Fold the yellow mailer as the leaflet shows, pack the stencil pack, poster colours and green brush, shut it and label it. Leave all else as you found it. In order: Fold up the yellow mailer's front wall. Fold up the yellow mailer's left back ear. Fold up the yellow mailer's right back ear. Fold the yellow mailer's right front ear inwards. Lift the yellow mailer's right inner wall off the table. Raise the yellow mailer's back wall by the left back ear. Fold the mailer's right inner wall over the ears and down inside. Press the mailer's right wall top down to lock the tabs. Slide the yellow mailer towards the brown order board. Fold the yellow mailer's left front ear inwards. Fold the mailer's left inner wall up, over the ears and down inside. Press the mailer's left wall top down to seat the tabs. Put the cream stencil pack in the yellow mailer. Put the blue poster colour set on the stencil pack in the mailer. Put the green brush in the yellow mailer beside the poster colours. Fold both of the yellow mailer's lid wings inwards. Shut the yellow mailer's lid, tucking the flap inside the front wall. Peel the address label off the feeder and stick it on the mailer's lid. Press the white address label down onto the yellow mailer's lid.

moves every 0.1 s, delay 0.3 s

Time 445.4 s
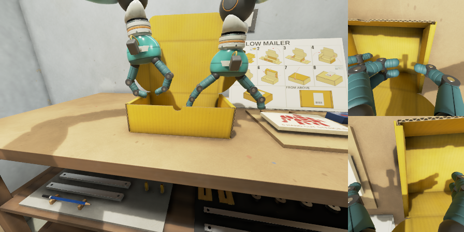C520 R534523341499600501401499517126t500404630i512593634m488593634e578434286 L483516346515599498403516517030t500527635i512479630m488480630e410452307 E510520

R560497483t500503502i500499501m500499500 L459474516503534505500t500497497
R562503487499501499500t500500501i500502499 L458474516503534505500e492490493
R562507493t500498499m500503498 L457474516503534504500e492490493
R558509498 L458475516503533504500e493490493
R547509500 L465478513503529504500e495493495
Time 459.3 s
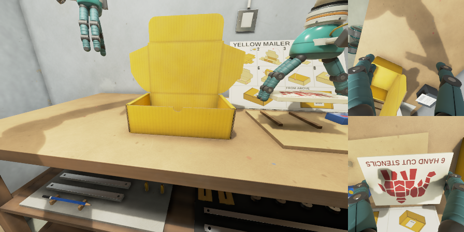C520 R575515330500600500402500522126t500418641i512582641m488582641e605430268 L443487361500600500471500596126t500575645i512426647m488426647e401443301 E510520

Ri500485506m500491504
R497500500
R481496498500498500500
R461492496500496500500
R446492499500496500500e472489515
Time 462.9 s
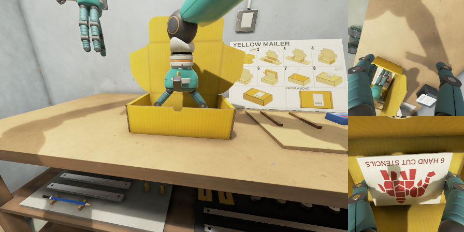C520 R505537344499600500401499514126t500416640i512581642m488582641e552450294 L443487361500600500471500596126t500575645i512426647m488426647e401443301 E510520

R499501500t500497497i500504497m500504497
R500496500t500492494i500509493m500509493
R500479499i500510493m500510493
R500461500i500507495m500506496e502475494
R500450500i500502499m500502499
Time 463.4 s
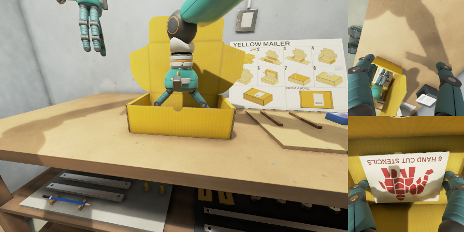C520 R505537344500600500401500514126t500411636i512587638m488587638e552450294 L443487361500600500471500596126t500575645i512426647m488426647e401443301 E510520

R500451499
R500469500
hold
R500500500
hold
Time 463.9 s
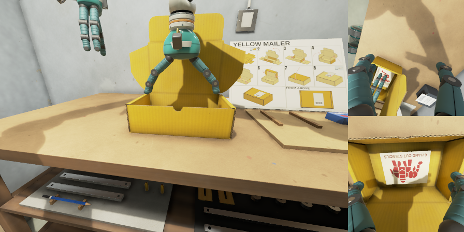C520 R505515343500600500401500514126t500406633i512593634m488593634e554438291 L443487361500600500471500596126t500575645i512426647m488426647e401443301 E510520

R503499499500501500500t500503502i500496503m500495503 L500500500
R520499496500506500500t500510508i500488509m500488509e515490497
R540497492500512500500t500510508m500488509
R553495489500517500500t500510507i500487508m500488508
R558495487500519500500t500512507i500486506m500486506e547481484
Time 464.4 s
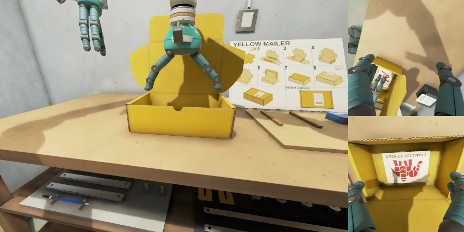C520 R508515343500600500402500518126t500410635i512589637m488589637e557436290 L443487361500600500471500596126t500575645i512426647m488426647e401443301 E510520

R560495486500519500500t500511505i500486504m500486504e545482481
R560495486500519500500t500509503i500490502m500489502e544486479
R561495489499519500500t500507501i500487501m500488501e542491478
R561496492499520500500t500505500i500488500m500488500e537495479
R561498497500521500500t500506500i500489500m500489500e536501480
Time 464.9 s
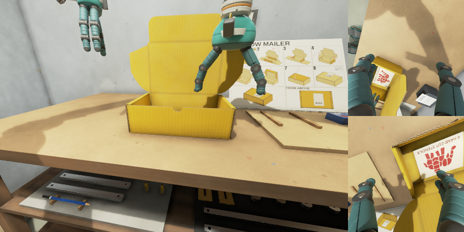C520 R540512335500600501414500550124t500427645i512568647m488568647e582426281 L443487361500600500471500596126t500575645i512426647m488426647e401443301 E510520

R561500502500521500500t500510500i500489500m500489500e535510483
R562501505500522500500t500510500i500496500m500496500
R561502507500522500500t500509500i500496500m500496500
R560501508500522499500t500509500i500496500m500496500
R561502508500523499500t500509500
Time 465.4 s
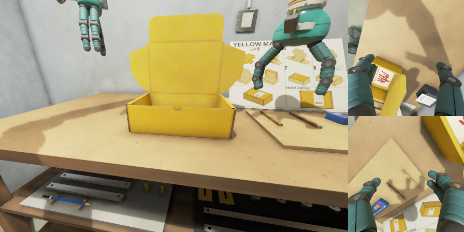C520 R574511334499600500440499580096t500440646i512552647m488552647e602428270 L443487361500600500471500596126t500575645i512426647m488426647e401443301 E510520

R561502507500523500500t500501500i500496500m500497500
R561502507500522500500t500499500i500499500
R559501507500521499500t500502500
R556501507500521499500t500504500i500497500m500497500
R549502506500518499500t500511500i500491500m500491500
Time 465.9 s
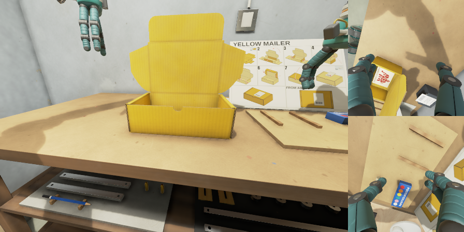C520 R608512338499600500480500598084t500447646i512548647m488548647e611436266 L443487361500600500471500596126t500575645i512426647m488426647e401443301 E510520

R540502505501514500500t500503500i500498500m500498500
R523500503501508500500t500499500i500503500m500503500
R507500501500503499500
hold
hold
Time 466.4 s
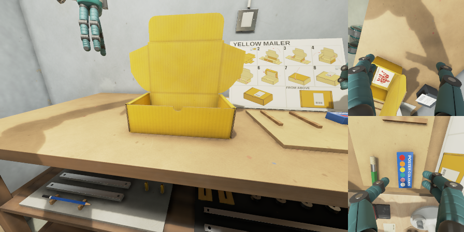C520 R632513340499600500509500600074t500453646i512545647m488545647e611444270 L443487361500600500471500596126t500575645i512426647m488426647e401443301 E510520

R501512500500501500500t500504500i500496500m500496500e498501502
R502524499t500505500e500506501
R501529499500501500500i500495500m500496500
R501528499500502500500i500495500m500495500
R501526499i500495500
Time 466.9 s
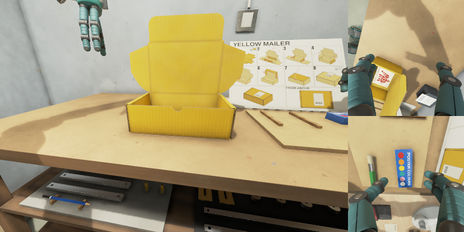C520 R632518340500600500511500599073t500454646i512545647m488545647e611446270 L443487361500600500471500596126t500575645i512426647m488426647e401443301 E510520

R500523500t500503500i500495500m500495500
R500521500t500504500i500495500m500495500
R500517500t500504500i500495500m500495500
R500510500t500505500i500495500m500495500
Rt500505500i500495500m500495500
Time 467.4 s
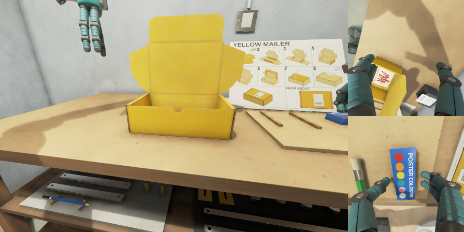C520 R632532340500600499513501599063t500458646i512538647m488539647e612453272 L443487361500600500471500596126t500575645i512426647m488426647e401443301 E510520

Rt500505500i500495500m500495500
Rt500501500i500495500m500495500
Ri500495500m500494500
Ri500495500m500494500
Ri500495500m500494500
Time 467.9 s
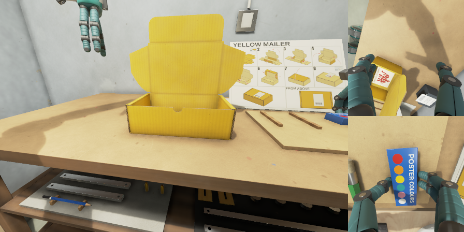C520 R632534340500600500513500599051t500464646i512532647m488532647e612454272 L443487361500600500471500596126t500575645i512426647m488426647e401443301 E510520

R501499498i500494500m500499500
R501488498i500494500
R500475499t500505499i500498499m500496499
R495464500t500513497i500495498m500491498
R491462498t500518496i500489497m500486497
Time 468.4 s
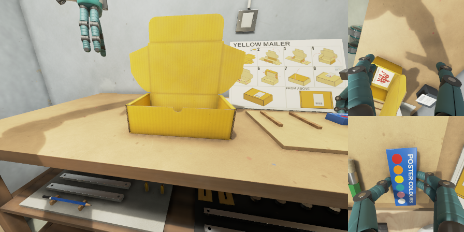C520 R632532340500600500513500599048t500462646i512527647m488528647e612453271 L443487361500600500471500596126t500575645i512426647m488426647e401443301 E510520

R486464496t500516496i500488497m500487497
R484470495t500501502i500498501m500498501
R490482497t500499503i500500502m500500502
Rt500499503i500500502m500500502
Rt500503501i500497501m500497501
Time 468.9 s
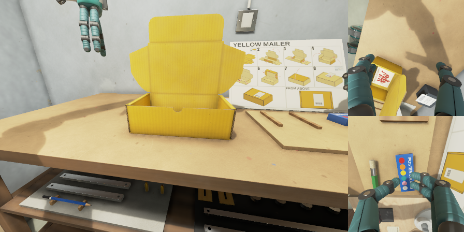C520 R627514338500600500512500599018t500480643i512516644m488515644e613442267 L443487361500600500471500596126t500575645i512426647m488426647e401443301 E510520

R500500500t500505500i500496500m500496500
Rt500505500i500495500m500495500
Rt500505500i500495500m500495500
Rt500505500i500495500m500495500
Rt500505500i500495500m500495500
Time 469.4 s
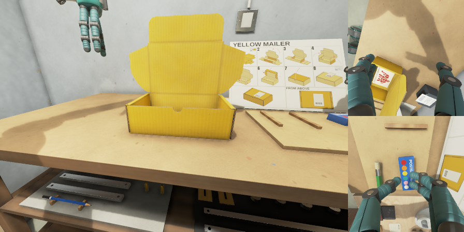C520 R626512338500600500512500599014t500483645i512514646m488513646e613441266 L443487361500600500471500596126t500575645i512426647m488426647e401443301 E510520

Rt500505500i500495500m500495500
Rt500499500i500504500m500504500
R503501501t500489500i500514500m500515500
R505501501500499500500t500480500i500522500m500523500
R506501501500498500500t500475500i500526500m500527500
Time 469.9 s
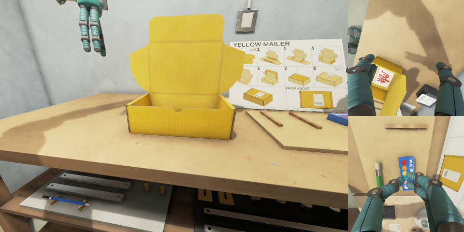C520 R626512338500600500512500599002t500489646i512508647m488507647e613441266 L443487361500600500471500596126t500575645i512426647m488426647e401443301 E510520

R507501501500498500500t500474500i500527500m500527500
R507502501500498500500t500481500i500520500m500520500
R506501501
R506501502500498500500
R507501502
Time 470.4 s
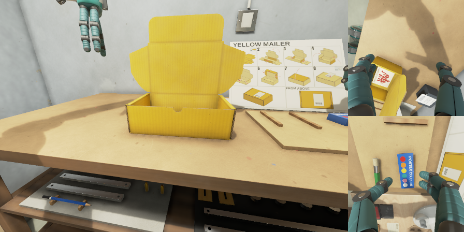C520 R629513339500600500509500600070t500456646i512543647m488543647e613443267 L443487361500600500471500596126t500575645i512426647m488426647e401443301 E510520

R505501501
hold
hold
R501517500t500503500i500498500m500498500
R502533500t500505500i500495500m500496500
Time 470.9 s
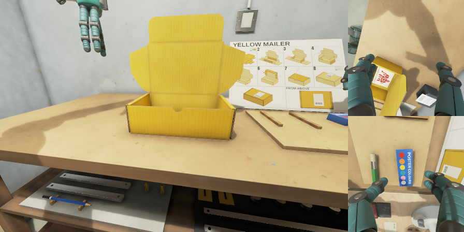C520 R632513339500600500508500600079t500452646i512547647m488547647e612445268 L443487361500600500471500596126t500575645i512426647m488426647e401443301 E510520

R502538500
R501535501i500495500m500496500e499514504
R501530500t500503500i500495500m500495500
R500523500t500504500i500495500m500495500
R500513500t500504500i500495500m500495500
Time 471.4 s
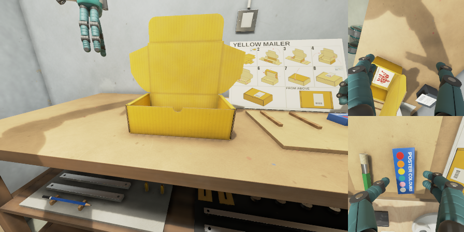C520 R633528339500600499508501600070t500456646i512543647m488543647e613452270 L443487361500600500471500596126t500575645i512426647m488426647e401443301 E510520

R500504500t500505500i500495500m500495500
Rt500505500i500495500m500495500
Rt500505500i500495500m500495500
Rt500505500i500495500m500495500
R500501500t500500499i500495500m500495500
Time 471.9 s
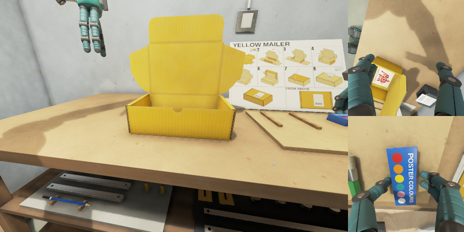C520 R633534339500600500508500600057t500462646i512536647m488536647e613455271 L443487361500600500471500596126t500575645i512426647m488426647e401443301 E510520

Ri500495500m500494500
Ri500495500m500494500
Ri500494500m500494500
R500499500i500494500m500494500
R500488499i500494500m500499500
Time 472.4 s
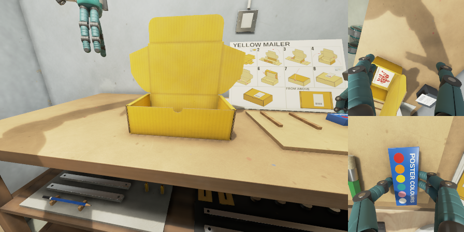C520 R633534339500600500508500600050t500464645i512531647m488530647e613455271 L443487361500600500471500596126t500575645i512426647m488426647e401443301 E510520

R500474500t500504500i500498499m500497499
R496464499t500512498i500495498m500494498
R491461497t500518497i500490497m500488497
R486464496t500516497i500488497m500487497e500476491
R484470496t500499502i500500501m500500501e499478492
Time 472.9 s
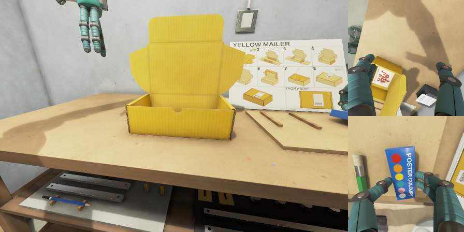C520 R632525339500600500508500600041t500467645i512525646m488525646e614450269 L443487361500600500471500596126t500575645i512426647m488426647e401443301 E510520

R489482497t500499503i500500502m500500502
R497494499500500500500t500500502i500500502m500499502
Ri500497501
Rt500505500i500496500m500495500
Rt500504500i500495500m500495500
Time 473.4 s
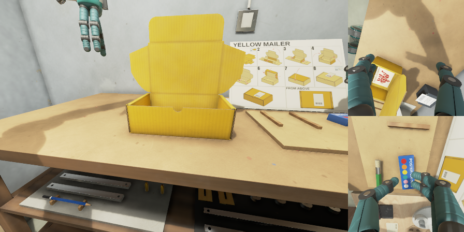C520 R626512338500600500508500600024t500477645i512519646m488518646e614441265 L443487361500600500471500596126t500575645i512426647m488426647e401443301 E510520

Rt500504500i500495500m500495500
Rt500504500i500495500m500495500
Rt500504500i500495500m500495500
Rt500504500i500495500m500495500
Rt500504500i500495500m500495500
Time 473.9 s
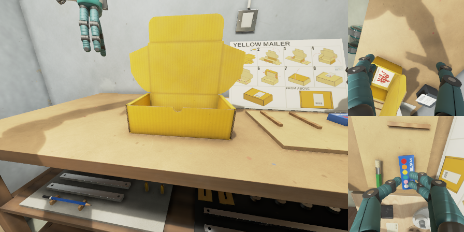C520 R626512338500600500508500600011t500483645i512512647m488511647e614441265 L443487361500600500471500596126t500575645i512426647m488426647e401443301 E510520

Rt500504500i500495500
Rt500499500i500504500m500506500
R502500500t500490500i500514500m500516500
R504501501500499500500t500481500i500523500m500523500
R505501502t500476500i500527500m500527500
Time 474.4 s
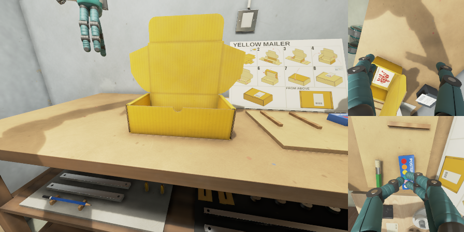C520 R626512338500600500508500600001t500488645i512507647m488506647e614441265 L443487361500600500471500596126t500575645i512426647m488426647e401443301 E510520

R506501502500498500500t500474500i500528500m500528500
R506501501t500480500i500521500m500521500
R506501501500499500500
R506501502500499500500
R505502502500498500500
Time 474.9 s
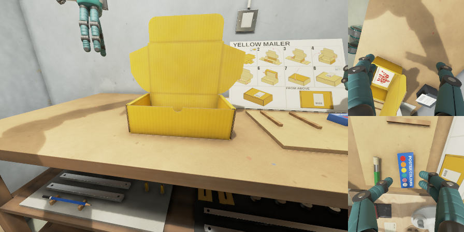C520 R629512338500600500505500600070t500456646i512543647m488543647e614443267 L443487361500600500471500596126t500575645i512426647m488426647e401443301 E510520

R503501501
hold
hold
R500512501t500504500i500498500m500498500
R501525501t500506500i500496500m500496500
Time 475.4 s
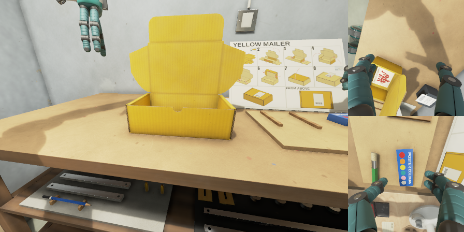C520 R631513339500600500503500600079t500451646i512548647m488547647e613444268 L443487361500600500471500596126t500575645i512426647m488426647e401443301 E510520

R501529500
R501527500i500496500m500496500
R501525500t500504500i500496500m500495500
R501524500t500504500i500496500e499510504
R500521500t500505500i500495500m500495500e499508503
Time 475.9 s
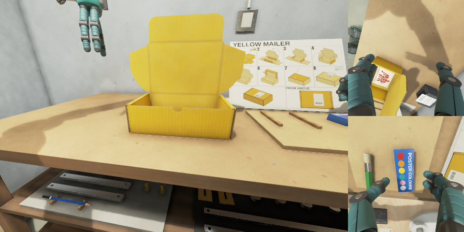C520 R632524339500600500503500600070t500457646i512544647m488544647e614450269 L443487361500600500471500596126t500575645i512426647m488426647e401443301 E510520

R500517500t500505500i500495500m500495500e499507503
R500509500t500505500i500495500m500495500
R500503500t500505500i500495500m500495500
Rt500501500i500495500m500495500
Rt500499500i500495500m500495500
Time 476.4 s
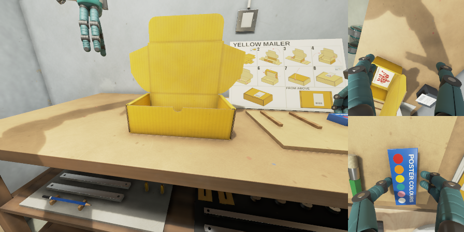C520 R632534339500600500504500600057t500463646i512537647m488537647e613454270 L443487361500600500471500596126t500575645i512426647m488426646e401443301 E510520

Ri500495500m500494500
Ri500495500m500494500
Ri500494500m500494500
R500499499i500494500m500500499
R500488499i500494500
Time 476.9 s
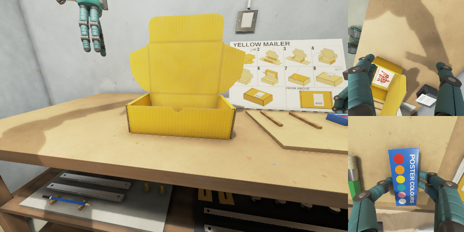C520 R632534339500600500504500600050t500464646i512533647m488530647e613454270 L443487361500600500471500596126t500575645i512426647m488426647e401443301 E510520

R500474500i500494500
R496464499t500507499i500496499m500494499
R491461498t500513497i500492497m500489498
R486464497t500518496i500489496m500485497e499476491
R484470496t500503501i500496501m500497501
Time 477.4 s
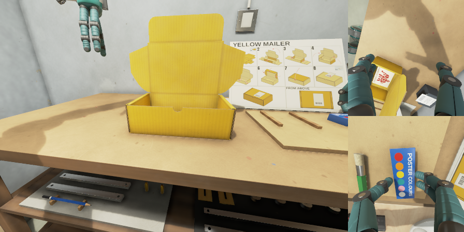C520 R631524339500600500504500600045t500465646i512525647m488528646e614449268 L443487361500600500471500596126t500575645i512426647m488426647e401443301 E510520

R489482497t500501502i500499502m500499502
Rt500500502i500499502m500500502
Rt500503501i500496501m500497501
Rt500504500i500495500m500495500
R500500500t500505500i500495500m500495500
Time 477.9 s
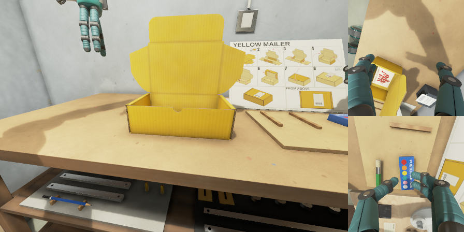C520 R625512337500600500503500600025t500476645i512518647m488519646e614441265 L443487361500600500471500596126t500575645i512426647m488426647e401443301 E510520

Rt500505500i500494500m500495500
Rt500505500i500495500m500495500
Rt500505500i500494500m500495500
Rt500505500i500494500m500495500
Rt500505500m500495500
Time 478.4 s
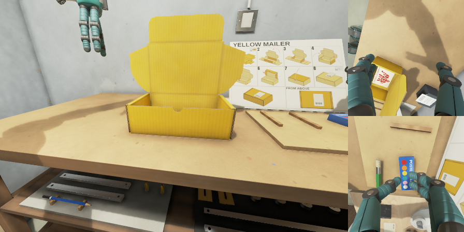C520 R625512337500600500503500600011t500483645i512510647m488512647e614441265 L443487361500600500471500596126t500575645i512426647m488426646e401443301 E510520

Rt500505500m500495500
Rt500497500i500509500m500507500
R503501500t500487500i500518500m500517500
R506501501t500479500i500525500m500524500
R507501502t500475500i500527500m500527500
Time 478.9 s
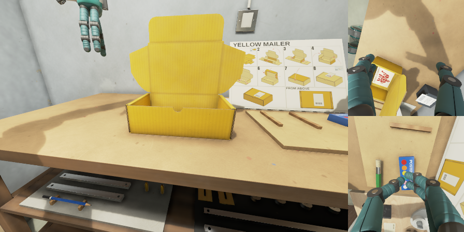C520 R625512337500600500503500600001t500489645i512507647m488507647e614441265 L443487361500600500471500596126t500575645i512426647m488426647e401443301 E510520

R506502502t500474500i500528500m500527500
R506502501
R507501501i500511499
R507501501
R506502501
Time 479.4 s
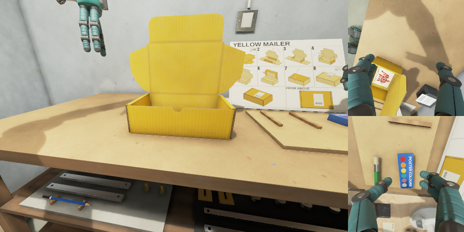C520 R629513338500600500503500600072t500455646i512544647m488544647e614443266 L443487361500600500471500596126t500575645i512426647m488426647e401443301 E510520

hold
R501500500
hold
hold
R500518500
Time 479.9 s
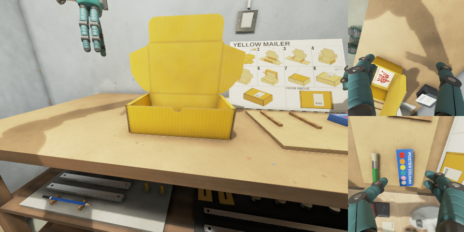C520 R631513338500600500503500600079t500452646i512548647m488547647e614444267 L443487361500600500471500596126t500575645i512426647m488426647e401443301 E510520

R500536500
R501541500
R501536501e499514504
R500530500
R500523500
R500513500
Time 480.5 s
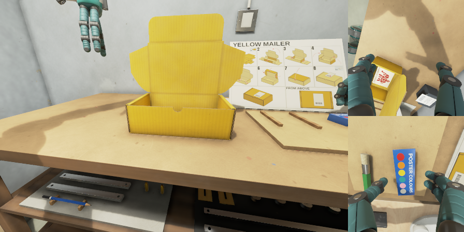C520 R631529338500600500503500600079t500451646i512548647m488547647e614451269 L443487361500600500471500596126t500575645i512426647m488426647e401443301 E510520

hold
Rm500502500
hold
Rt500505500i500495500m500496500
R501500499m500495500
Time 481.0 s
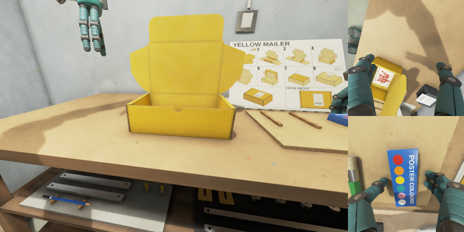C520 R632534339500600501504499600079t500451646i512548646m488547647e614454270 L443487361500600500471500596126t500575645i512426647m488426647e401443301 E510520

R501497499i500494500
R501496500t500503500i500495500m500495500
R500497500500501500500t500504500i500495500m500495500
Rt500504500i500495500m500495500
Rt500505500i500495500m500495500
Rt500505500i500495500m500495500
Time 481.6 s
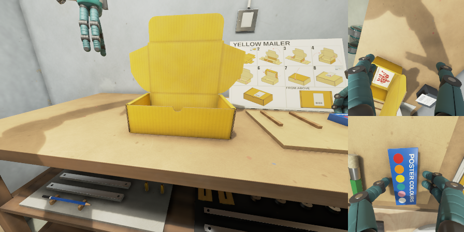C520 R632533338500600500504500600067t500457646i512541646m488541646e614453269 L443487361500600500471500596126t500575645i512426647m488426647e401443301 E510520

Rt500505500i500495500m500495500
Rt500505500i500495500m500495500
Rt500505500i500495500m500495500
Rt500505500i500495500m500495500
Rt500499500i500495500m500495500
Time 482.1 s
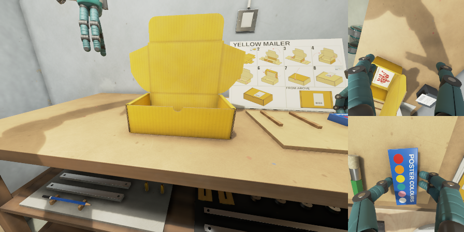C520 R632533338500600500504500600052t500464646i512534646m488534647e614453269 L443487361500600500471500596126t500575645i512426647m488426647e401443301 E510520

Rt500501500i500500501m500499500
Rt500509498i500495499m500495499
Rt500518496i500490498m500490498
Rt500522494i500485496m500485496
Rt500520494
Rt500521494i500483496m500483496
R500498500
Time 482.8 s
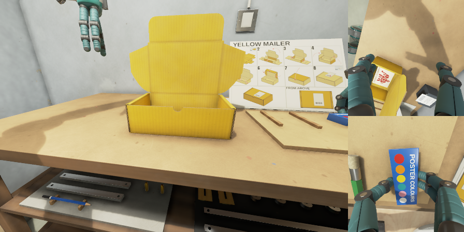C520 R632533338500600500504500600044t500469645i512530647m488530647e614453269 L443487361500600500471500596126t500575645i512426647m488426647e401443301 E510520

R500487500
R500473500
R496464498
R491461496e500476492
R486463494
R483469492
R489483495
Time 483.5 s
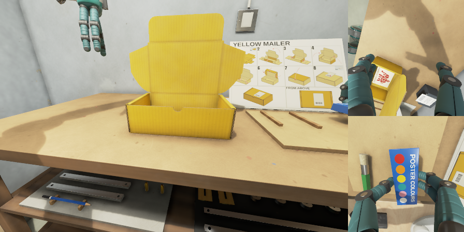C520 R630521338500600500504500600044t500469645i512530647m488530647e615445266 L443487361500600500471500596126t500575645i512426647m488426647e401443301 E510520

R496494498
hold
hold
R493500494500487500500
R485500487500473500500
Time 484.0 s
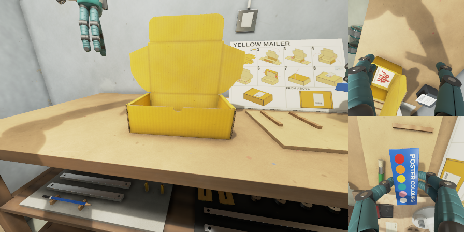C520 R625511335500600500504500600044t500469645i512530647m488530647e616440263 L443487361500600500471500596126t500575645i512426647m488426647e401443301 E510520

R482498483500466500500e509492483
R480498482499462500500e508493484
R477499481499461500500e508496486
R474500482499461500500e507497486
R464499486499462500500e502496493
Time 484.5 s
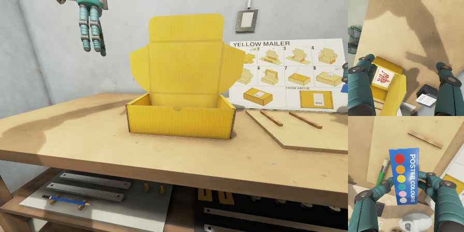C520 R619510330500600500464500593044t500469645i512530647m488530647e619437256 L443487361500600500471500596126t500575645i512426647m488426647e401443301 E510520

R453498490499465500500e497495501
R443499499500475500500e489494513
R437500507500485501500e481493524
R436500510499490501500e475494530
R436500511499492500500e470493531
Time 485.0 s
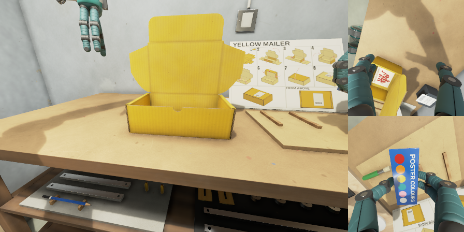C520 R598510323501600500412501548044t500469645i512530647m488530647e619435255 L443487361500600500471500596126t500575645i512426647m488426647e401443301 E510520

R436501511500492500500e467495531
R435499511501492501500e465497530
R436500511500492501500e461499530
R436500511500492500500e457501529
R436500511500492500500e456502525
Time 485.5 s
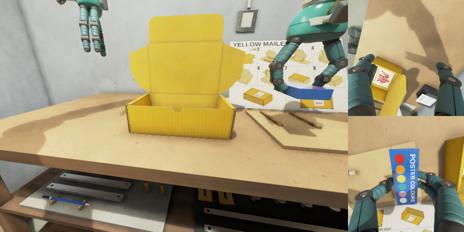C520 R563510329500600500405500530044t500469645i512530647m488530647e602432272 L443487361500600500471500596126t500575645i512426647m488426647e401443301 E510520

R439501512500493500500e453504523
R445501514501495500500e454507520
R452504516501497501500e458510516
R463504516500498501500
R473503514
